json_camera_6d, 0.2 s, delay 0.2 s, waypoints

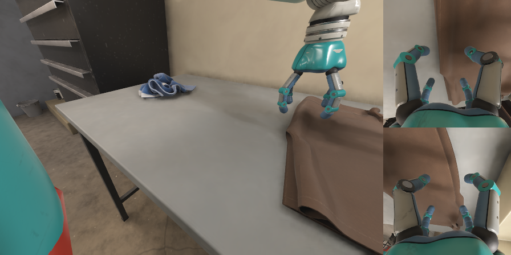R 443 7 191, -10 80 59, 11 60 -79, 84, tips 0 -49 123, 49 0 123, 0 49 123, -49 0 123. L 262 -51 326, 10 89 45, 99 -13 5, 85, tips 0 50 123, 50 0 123, 0 -49 123, -50 0 123. Base. Head 43 32. Camera 992, 0 -85 -52
{"right": {"position": [0.443, 0.007, 0.191], "rotation": [0.989, 0.018, 0.149, 0.108, 0.603, -0.790], "gripper": 0.084, "thumb": [0.000, -0.049, 0.123], "index": [0.049, 0.000, 0.123], "middle": [0.000, 0.049, 0.123], "ring": [-0.049, 0.000, 0.123]}, "left": {"position": [0.262, -0.051, 0.326], "rotation": [-0.099, -0.438, 0.894, 0.990, -0.131, 0.045], "gripper": 0.085, "thumb": [0.000, 0.050, 0.123], "index": [0.050, 0.000, 0.123], "middle": [0.000, -0.049, 0.123], "ring": [-0.050, 0.000, 0.123]}, "base": [0.000, 0.000, 0.000], "head": [0.751, 0.551]}

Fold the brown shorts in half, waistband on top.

{"right": {"position": [0.443, 0.019, 0.198], "rotation": [0.989, 0.017, 0.146, 0.106, 0.605, -0.789], "gripper": 0.085, "thumb": [0.000, -0.050, 0.123], "index": [0.049, 0.000, 0.123], "middle": [0.000, 0.049, 0.123], "ring": [-0.049, 0.000, 0.123]}, "left": {"position": [0.261, -0.052, 0.327], "rotation": [-0.110, -0.439, 0.892, 0.990, -0.132, 0.057], "gripper": 0.086, "thumb": [0.000, 0.049, 0.123], "index": [0.050, 0.000, 0.123], "middle": [0.000, -0.049, 0.123], "ring": [-0.050, 0.000, 0.122]}, "base": [0.000, 0.000, 0.000], "head": [0.751, 0.551]}
